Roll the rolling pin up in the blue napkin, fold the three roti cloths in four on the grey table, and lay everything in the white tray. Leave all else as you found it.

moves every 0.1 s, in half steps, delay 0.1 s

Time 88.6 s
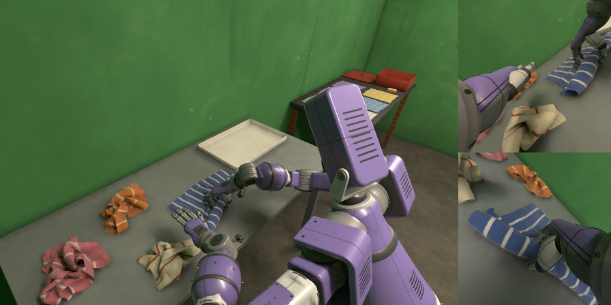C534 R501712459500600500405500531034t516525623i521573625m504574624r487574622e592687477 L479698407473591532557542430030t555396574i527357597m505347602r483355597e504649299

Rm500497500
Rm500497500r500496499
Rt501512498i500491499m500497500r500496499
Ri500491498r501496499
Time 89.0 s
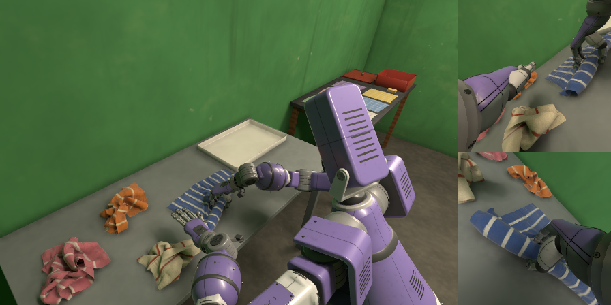C534 R501712459500600500405500531033t516524624i520573625m504573625r487572622e592687477 L479698406473591532557542430030t555396574i527357597m505347602r483355597e504649299

Rt501513497m500497499r501496500
Rt500514497i500490498m500496499r500495500
hold
Rr500496499
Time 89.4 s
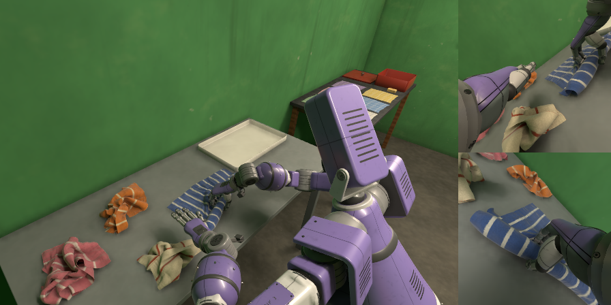C534 R501712459500600500405500531033t516524624i521572625m504572625r487571622e592687477 L479698407473591532557542430030t555396574i527357597m505347602r483355597e504649299

Rr501496499
hold
hold
R502500498
R504500498500502500500
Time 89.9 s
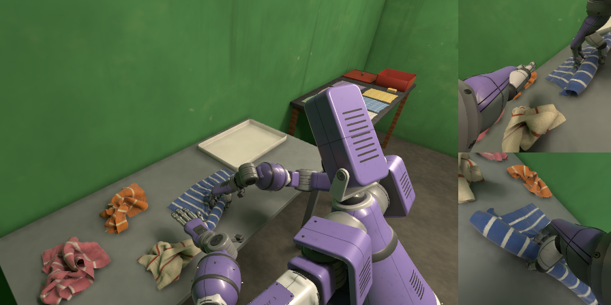C534 R501712459500600500405500531033t516524624i521572625m504571625r488571622e592687477 L479698407473591532557542430030t555396574i527357597m505347602r483355597e504649299

R506500498500506500500
R508500498500508500500
R510500496502510500500
R510500496502510500500
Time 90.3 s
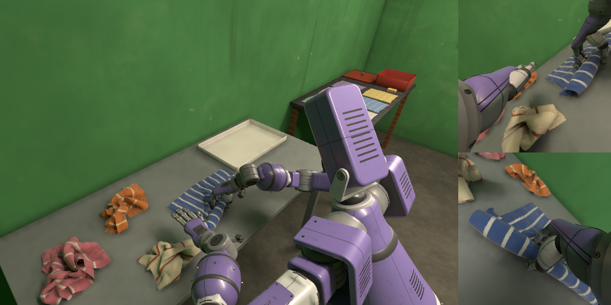C534 R502712459500600500406500534033t516523624i521572625m504571625r488571622e592687477 L479698407473591532557542430030t555396574i527357597m505347602r483355597e504649299

R510500494500510500500
R510500496500512498500
R510500494500512498500
R510500494500512500500
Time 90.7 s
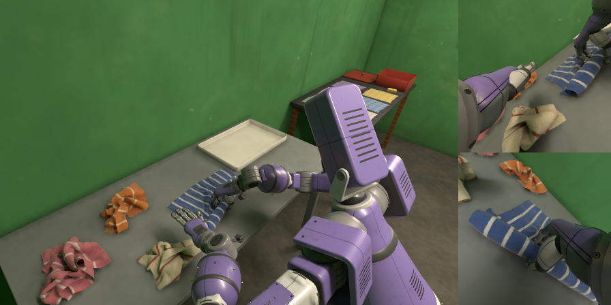C534 R504712458500600500409500541033t516523624i521572625m504571625r488571622e593688476 L479698407473591532557542430030t555396574i527357597m505347602r483355597e504649299

R510500494500510500500
R510500494500510500500
R508500494500510500500
R508500494500512500500
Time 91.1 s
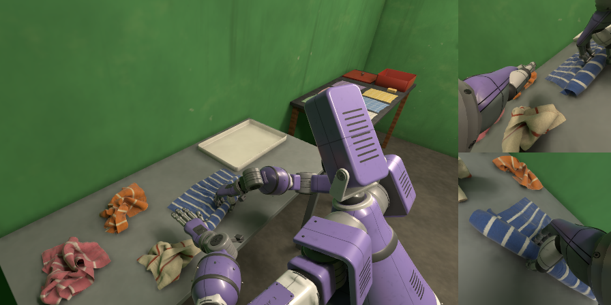C534 R506712457500600500412500548033t516523624i521572625m504571625r488571622e593690475 L479698407473591532557542430030t555396574i527357597m505347602r483355597e504649299

R510500494500512500500
R510500494500510500500
R510500494500510498500
R508500494500512498500
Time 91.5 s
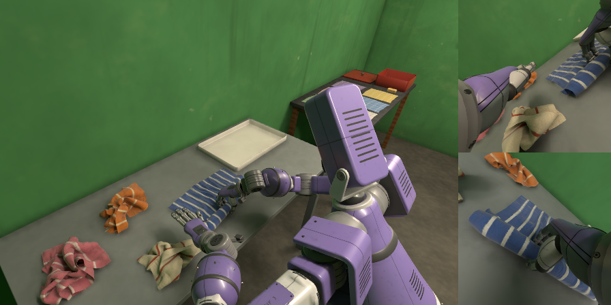C534 R508712456499600500416499555033t516523624i521572625m504571625r488571622e593691474 L479698407473591532557542430030t555396574i527357597m505347602r483355597e504649299

R508500492500510500500
R506500492500508500500
R504500496500506500500
R502500498500506500500
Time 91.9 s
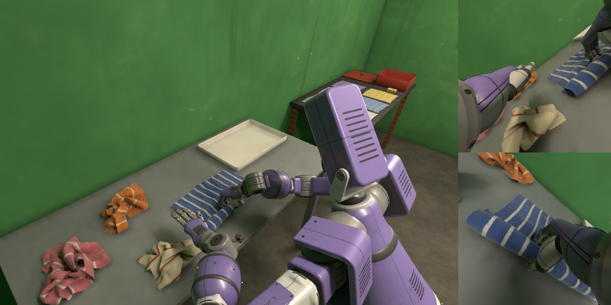C534 R510712455500600500420500561033t516523624i521572625m504571625r488571622e592692473 L479698407473591532557542430030t555396574i527357597m505347602r483355597e504649299

hold
hold
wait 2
Rt500513497i500492499
Rt500507498i500495499m500499500r500499499
